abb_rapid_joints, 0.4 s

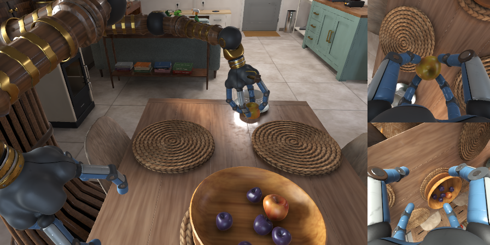R joints -8 111 95 116 -96 -103 -129, 519 -521 1082, 28 38 -88, 85 32 41, 131, tips 0 -75 178, 75 0 179, 0 75 179, -75 0 178. L joints 21 89 -89 69 76 -73 121, 925 53 992, 35 -9 -93, -31 -95 -3, 64, tips 0 43 178, 40 0 178, 0 -40 178, -39 0 178. Torso joints 285. Camera 746 -826 1484, -8 84 -54, 100 9 -2
T_ROB_R: MoveAbsJ [-7.6,111.1,95.3,116.1,-96.4,-102.6,-129.2], vmax, fine, tool0;
T_ROB_R: g_MoveTo 130.8;
T_ROB_R: Set_thumb [0.0,-75.0,178.2];
T_ROB_R: Set_index [75.4,0.3,178.5];
T_ROB_R: Set_middle [-0.1,75.4,178.6];
T_ROB_R: Set_ring [-75.0,-0.1,178.4];
T_ROB_L: MoveAbsJ [20.5,89.0,-88.7,68.9,76.1,-73.2,121.4], vmax, fine, tool0;
T_ROB_L: g_MoveTo 64.0;
T_ROB_L: Set_thumb [0.0,43.4,177.7];
T_ROB_L: Set_index [39.7,-0.3,177.9];
T_ROB_L: Set_middle [-0.1,-40.2,177.9];
T_ROB_L: Set_ring [-38.8,0.1,177.7];
Set_torso [284.8];

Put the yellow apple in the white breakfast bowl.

T_ROB_R: MoveAbsJ [-7.7,111.1,95.3,116.1,-96.5,-102.6,-129.2], vmax, fine, tool0;
T_ROB_R: g_MoveTo 131.1;
T_ROB_R: Set_thumb [0.0,-74.6,178.2];
T_ROB_R: Set_index [75.1,0.3,178.5];
T_ROB_R: Set_middle [0.0,75.0,178.6];
T_ROB_R: Set_ring [-75.3,-0.1,178.4];
T_ROB_L: MoveAbsJ [26.1,89.1,-89.7,66.5,76.7,-72.4,109.9], vmax, fine, tool0;
T_ROB_L: g_MoveTo 49.2;
T_ROB_L: Set_thumb [0.0,12.8,162.8];
T_ROB_L: Set_index [-4.9,2.7,151.9];
T_ROB_L: Set_middle [0.8,3.8,152.9];
T_ROB_L: Set_ring [3.2,-2.6,152.7];
Set_torso [283.7];
